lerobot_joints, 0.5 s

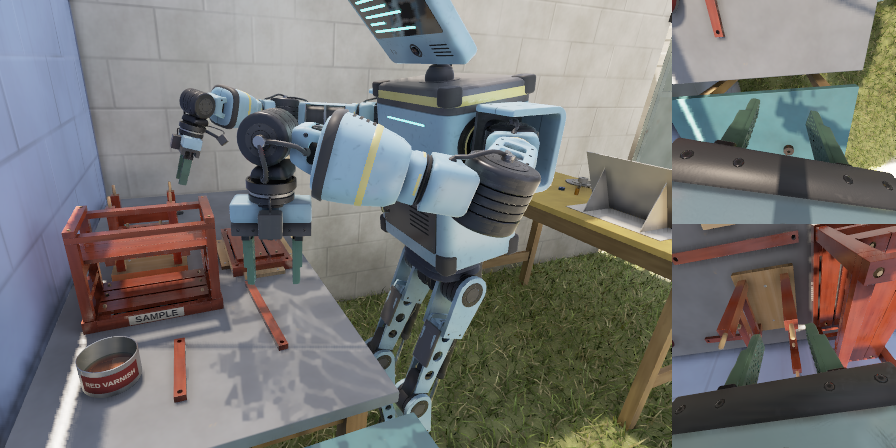R joints 97 35 -79 67 77 -84 27, 634 -286 1098, 29 1 -96, -7 100 -1, 50. L joints 96 46 -75 79 85 -103 -77, 531 343 1105, 0 1 -100, -95 31 0, 56. Torso joints 513. Base. Camera 657 859 1402, -37 -85 -37, -92 39 4
{"right_j1.pos": 97.3, "right_j2.pos": 35.2, "right_j3.pos": -79.5, "right_j4.pos": 66.7, "right_j5.pos": 77.0, "right_j6.pos": -83.8, "right_j7.pos": 27.0, "right_grip.pos": 45, "left_j1.pos": 95.7, "left_j2.pos": 46.3, "left_j3.pos": -75.0, "left_j4.pos": 78.5, "left_j5.pos": 85.1, "left_j6.pos": -102.5, "left_j7.pos": -76.9, "left_grip.pos": 51, "t1.pos": 513.2, "forward.pos": 0.0, "left.pos": 0.0, "turn_left.pos": 0.0}

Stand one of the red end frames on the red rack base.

{"right_j1.pos": 95.9, "right_j2.pos": 29.7, "right_j3.pos": -79.4, "right_j4.pos": 57.9, "right_j5.pos": 73.5, "right_j6.pos": -79.4, "right_j7.pos": 29.3, "right_grip.pos": 45, "left_j1.pos": 95.6, "left_j2.pos": 46.3, "left_j3.pos": -75.0, "left_j4.pos": 78.5, "left_j5.pos": 85.1, "left_j6.pos": -102.5, "left_j7.pos": -77.0, "left_grip.pos": 51, "t1.pos": 513.4, "forward.pos": 0.0, "left.pos": -0.1, "turn_left.pos": 0.0}
